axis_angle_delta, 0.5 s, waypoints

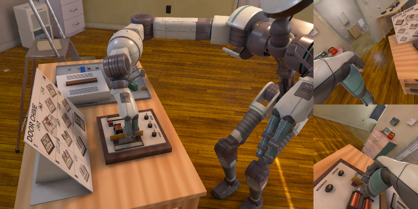R 757 -168 70, 2 3 -100, 39 92 4, 6, tips 22 45 153, 34 71 155, 9 72 154. L 617 291 294, 0 0 -100, -100 -9 0, 119, tips 22 14 152, 30 -130 154, 6 -130 154. Base. Camera 1180 470 732, -54 -62 -57, -78 63 5

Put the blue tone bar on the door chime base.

right position: 0.0 0.0 1.1; gripper: 0.9; thumb: 0.0 -0.2 0.0; index: 0.0 0.2 0.0; middle: 0.0 0.2 0.0
base: 0.0 0.0 0.0
